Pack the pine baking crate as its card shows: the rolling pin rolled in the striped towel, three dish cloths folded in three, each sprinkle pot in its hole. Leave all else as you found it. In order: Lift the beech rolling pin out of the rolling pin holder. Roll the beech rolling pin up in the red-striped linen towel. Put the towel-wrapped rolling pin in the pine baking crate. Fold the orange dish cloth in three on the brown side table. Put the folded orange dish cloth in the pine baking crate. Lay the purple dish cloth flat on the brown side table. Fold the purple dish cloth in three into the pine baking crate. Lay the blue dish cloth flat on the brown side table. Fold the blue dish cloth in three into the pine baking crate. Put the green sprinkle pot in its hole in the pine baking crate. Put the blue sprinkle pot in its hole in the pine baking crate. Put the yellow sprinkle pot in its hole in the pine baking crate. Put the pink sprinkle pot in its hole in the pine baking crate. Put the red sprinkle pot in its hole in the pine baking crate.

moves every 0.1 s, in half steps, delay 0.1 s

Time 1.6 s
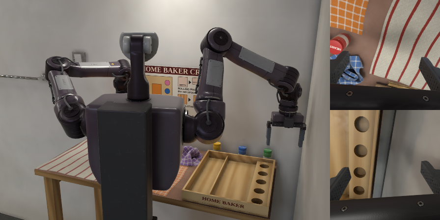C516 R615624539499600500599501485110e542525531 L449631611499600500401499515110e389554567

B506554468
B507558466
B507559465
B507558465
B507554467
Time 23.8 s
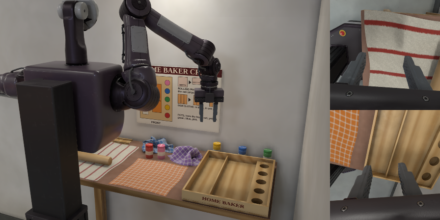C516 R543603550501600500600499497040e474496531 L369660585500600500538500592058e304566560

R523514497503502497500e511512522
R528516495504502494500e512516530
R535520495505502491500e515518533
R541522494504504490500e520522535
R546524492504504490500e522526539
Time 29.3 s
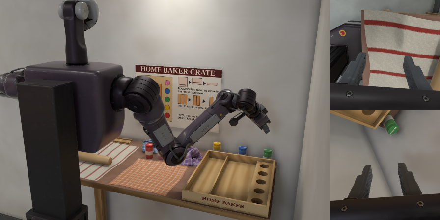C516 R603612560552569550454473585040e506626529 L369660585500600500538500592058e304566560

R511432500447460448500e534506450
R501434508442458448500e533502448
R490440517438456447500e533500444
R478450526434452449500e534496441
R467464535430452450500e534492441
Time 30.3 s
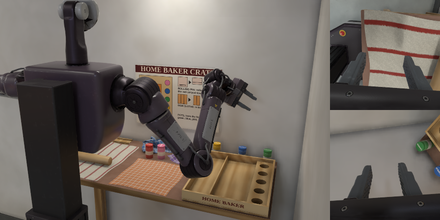C516 R590592574580554528455584469040e526623495 L369660585500600500538500592058e304566560

R437552515423452464500e524472454
R438558506426454467500e524472458
R442562495429454468500e522472463
R449564486432458471500e520470468
R454564477436462476500e517470472
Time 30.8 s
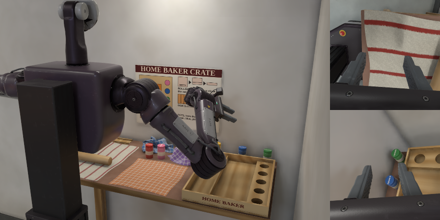C516 R573608577584546529507543410040e534614481 L369660585500600500538500592058e304566560

R459558473442464480500e512476476
R465552471449468481500e512476482
R473546470455472484500e512480487
R477538470460476486500e506484489
R483530473468482489500e505488491
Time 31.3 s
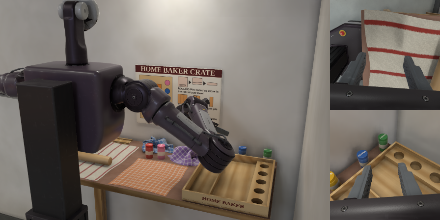C516 R564623570583546532540490409040e539604474 L369660585500600500538500592058e304566560

R487522479475486493500e504492494
R491514484483490496500e502496495
R496508491492496497500e498500501
R499502496497500499500
R499500498
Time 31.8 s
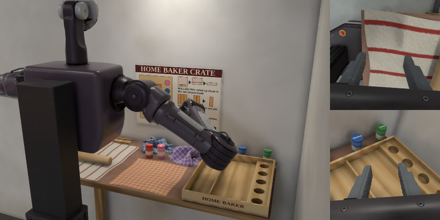C516 R561628566583546532548472417040e540601472 L369660585500600500538500592058e304566560

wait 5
R499498498
hold
hold
hold
R496500500501498502500
R491502506501496504500
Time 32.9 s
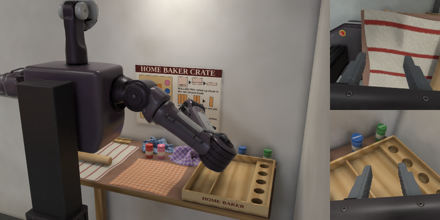C516 R561628566583547532548472417040e539603472 L369660585500600500538500592058e304566560

R486504512502496506500
R480504519503494507500
R471506529504490511500
R460508535503486514500
R453508543504484516500
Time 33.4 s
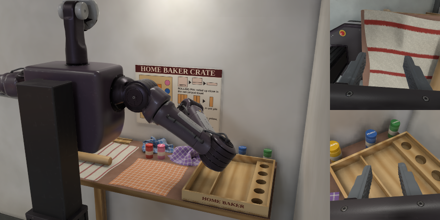C516 R555629572576552539555478420040e540603475 L369660585500600500538500592058e304566560

R443506551507482519500e499518535
R432504555508478520500e497514542
R421498560506474521500e498514544
R411492564507470523500e500510548
R399486566507466523500e502506553
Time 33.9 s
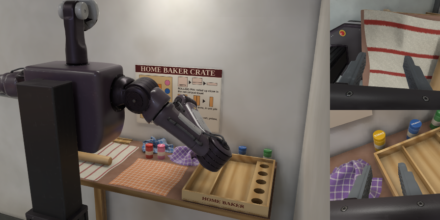C516 R536631588556562556573495432040e539609485 L369660585500600500538500592058e304566560

R389480566508464520500e502504559
R377472564508460520500e502500564
R368464557508456520500e500496569
R360458548507452519500e500488569
R351454538507448517500e499482572
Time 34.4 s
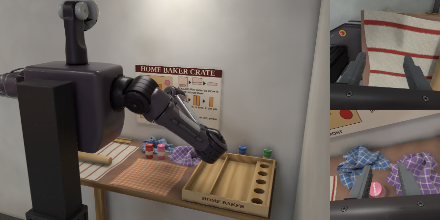C516 R503624607518564574592515464040e539610502 L369660585500600500538500592058e304566560

R348450524505446513500e496478577
R348450509504444509500e495470579
R353452494502444506500e495462579
R357458478501444502500e493454578
R366466461499442496500e491446575
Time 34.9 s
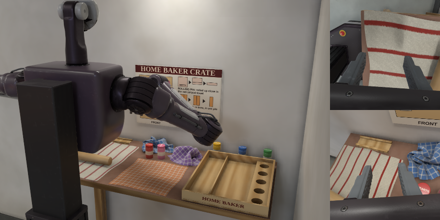C516 R462611612473562574596523515040e538603524 L369660585500600500538500592058e304566560

R378474450497442493500e489440569
R394486439495446487500e486432568
R412498432493448483500e483428561
R430508429492450480500e482426552
R449516428491454478500e477424546
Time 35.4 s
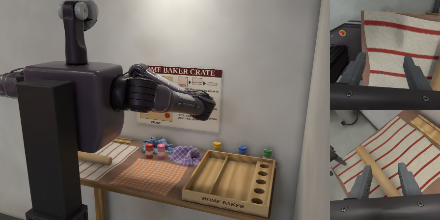C516 R431608597448570550578515560040e535586544 L369660585500600500538500592058e304566560

R467522429490458474500e480420541
R484528433489462472500e475418534
R499532438488466470500e475422529
R514534445487472468500e470422523
R526532453487478468500e476426516
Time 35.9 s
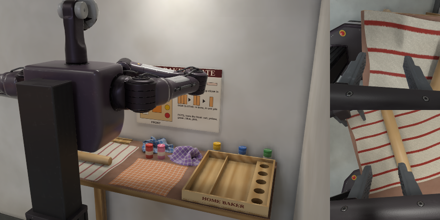C516 R425616580456587523554505584040e529563555 L369660585500600500538500592058e304566560

R536526460488480470500e473432509
R540524465490484470500e473434507
R544522469491488471500e471438503
R544516476490490474500e476444499 L501498497
R542512481490494476500e476452499
